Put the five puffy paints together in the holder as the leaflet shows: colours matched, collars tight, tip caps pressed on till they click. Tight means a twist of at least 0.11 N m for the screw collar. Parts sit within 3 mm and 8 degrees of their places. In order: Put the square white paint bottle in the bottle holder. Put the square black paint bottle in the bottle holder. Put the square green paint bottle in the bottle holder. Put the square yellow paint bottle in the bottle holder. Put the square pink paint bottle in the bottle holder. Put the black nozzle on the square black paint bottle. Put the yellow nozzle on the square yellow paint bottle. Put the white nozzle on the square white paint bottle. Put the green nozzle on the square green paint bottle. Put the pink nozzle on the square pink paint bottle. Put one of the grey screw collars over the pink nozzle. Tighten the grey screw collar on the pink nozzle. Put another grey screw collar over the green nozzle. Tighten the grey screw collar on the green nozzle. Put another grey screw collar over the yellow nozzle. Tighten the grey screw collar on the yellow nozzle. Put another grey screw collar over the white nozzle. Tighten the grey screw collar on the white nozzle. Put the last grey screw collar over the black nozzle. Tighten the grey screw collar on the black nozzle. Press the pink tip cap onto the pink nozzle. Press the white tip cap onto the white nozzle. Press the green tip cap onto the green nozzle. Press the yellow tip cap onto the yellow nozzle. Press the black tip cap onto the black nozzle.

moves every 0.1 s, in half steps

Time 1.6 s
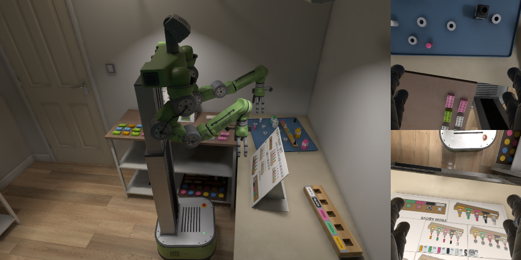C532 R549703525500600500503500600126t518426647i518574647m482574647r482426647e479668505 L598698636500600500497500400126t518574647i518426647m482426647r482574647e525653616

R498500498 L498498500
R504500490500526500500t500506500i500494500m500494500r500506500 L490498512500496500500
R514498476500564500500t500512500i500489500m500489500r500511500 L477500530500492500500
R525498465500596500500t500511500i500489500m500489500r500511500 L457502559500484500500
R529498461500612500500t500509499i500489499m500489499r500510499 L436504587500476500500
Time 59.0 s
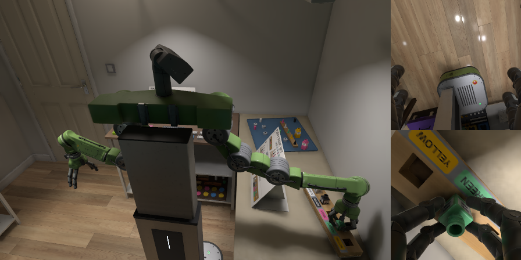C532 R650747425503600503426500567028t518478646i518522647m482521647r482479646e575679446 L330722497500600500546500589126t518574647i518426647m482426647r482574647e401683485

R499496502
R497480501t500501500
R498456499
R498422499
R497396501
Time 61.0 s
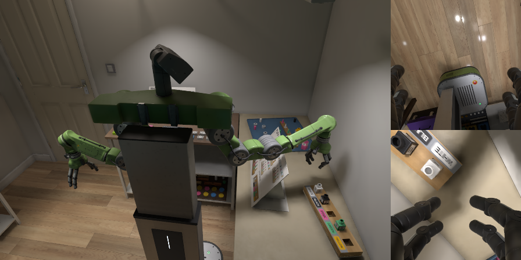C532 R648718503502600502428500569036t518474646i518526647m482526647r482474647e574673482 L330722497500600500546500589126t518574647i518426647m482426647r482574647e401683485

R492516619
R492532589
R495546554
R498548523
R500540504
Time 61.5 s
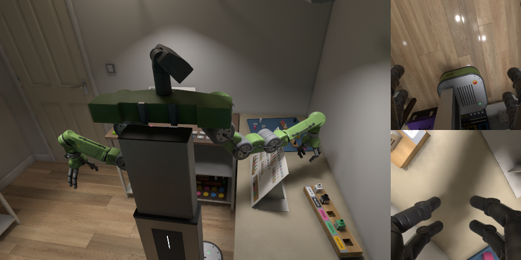C532 R647727523502600502428500570036t518474646i518526647m482526647r482474647e575672492 L330722497500600500546500589126t518574647i518426647m482426647r482574647e401684485

R500524496
hold
hold
hold
hold
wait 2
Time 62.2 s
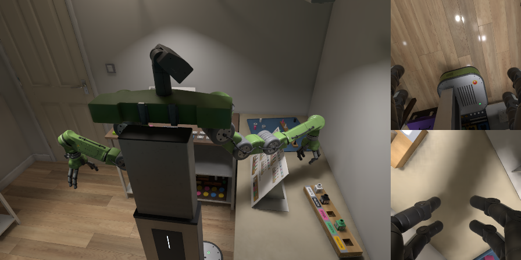C532 R647730523502600503428500570036t518474646i518526647m482526647r482474647e575674492 L330722497500600500546500589126t518574647i518426647m482426647r482574647e401684485

R498498495
hold
hold
hold
B502500500
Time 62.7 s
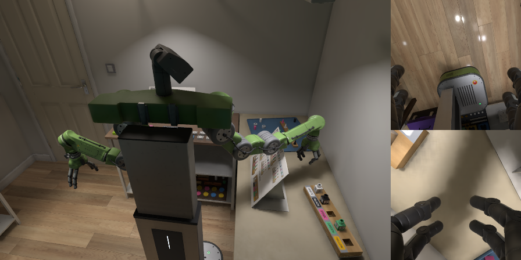C532 R647730523502600503428500570036t518474646i518526647m482526647r482474647e575674491 L330722497500600500546500589126t518574647i518426647m482426647r482574647e401684485

B506499500
B514499500
B522498500
B530498501
B536497501
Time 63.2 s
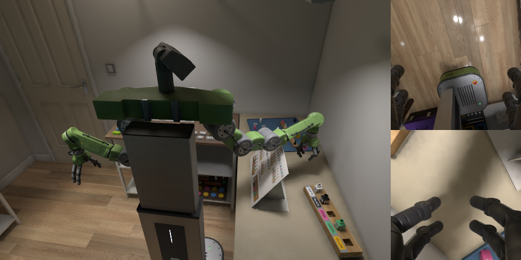C532 R649730532502600503428499570036t518474646i518526647m482526647r482474647e577674499 L332722506500600501546499589126t518574647i518426647m482426647r482574647e403684493

B543497501
B549496500
B554495501
B558495501
B561495501
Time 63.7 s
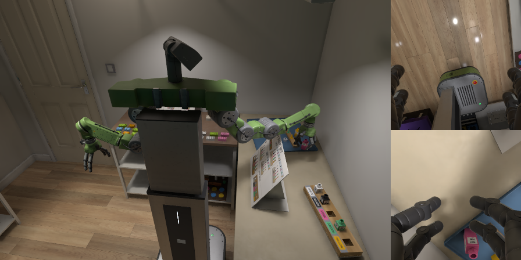C532 R656730559502600503428500569036t518474646i518526647m482526647r482474647e583674524 L339722532500600501546500589126t518574647i518426647m482426647r482574647e410684517

B563495500
B565495501
B565495501
B564495501
B562494501
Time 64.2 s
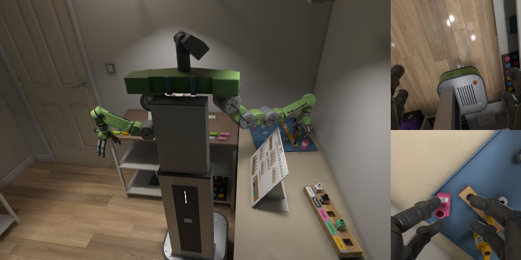C532 R663730589502600503428500569036t518474646i518526647m482526647r482474647e591674557 L346722561500600500546500589126t518574647i518426647m482426647r482574647e418684549

B560495501
B556495501
B551496501
B545496501
B539497500
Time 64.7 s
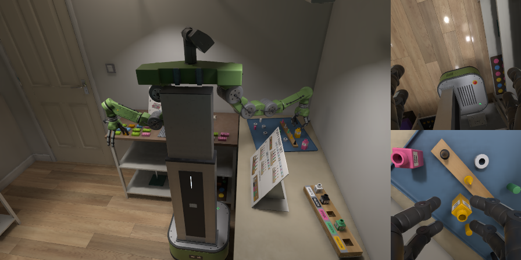C532 R671730619502600503428500569036t518474646i518526647m482526647r482474647e598674584 L354722590500600500545500589126t518574647i518426647m482426647r482574647e425684576

B533497500
B526498500
B518499501
B509499500
hold
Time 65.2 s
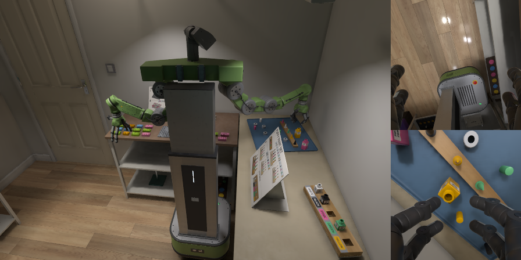C532 R673730628502600503428500569036t518474646i518526647m482526647r482474647e601674596 L356722600500600500545500589126t518574647i518426647m482426647r482574647e428684587

hold
hold
hold
hold
R503514497497500501500
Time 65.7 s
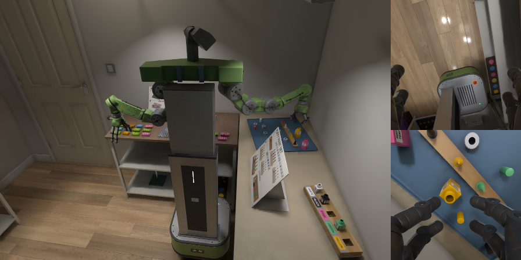C532 R673730628502600503428500569036t518474646i518526647m482526647r482474647e601674596 L356722599500600500545500589126t518574647i518426647m482426647r482574647e428684587

R506528490497502503500
R505534487496502505500
R504526489
R500514494
R499504497
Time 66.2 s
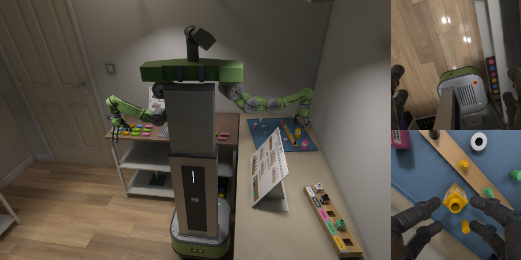C532 R675737626499600500428499570036t518474646i518526647m482526647r482474647e604673596 L356722599500600500545500589126t518574647i518426647m482426647r482574647e428684587

R498498499
hold
R499500497t500503500i500497500m500497500r500503500
R499512497498496499500i500495499m500496499r500505499
R497526497498494499500t500508498i500487496m500488497r500513496
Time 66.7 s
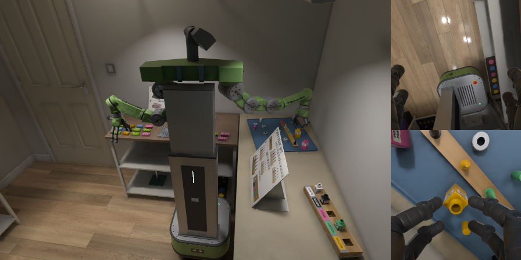C532 R675739626500600500427500568030t518476646i518523646m482523646r482477647e604674596 L356722599500600500545500589126t518574647i518426647m482426647r482574647e428684587

R497540497500494500500t500501500i500498499m500498500r500503499
R497548497t500506498i500493498m500493498r500508498
R499542497t500500501i500502502m500502502r500498502
R498530499t500503501i500499502m500498501r500502502
R498512499i500499502m500499502r500501502
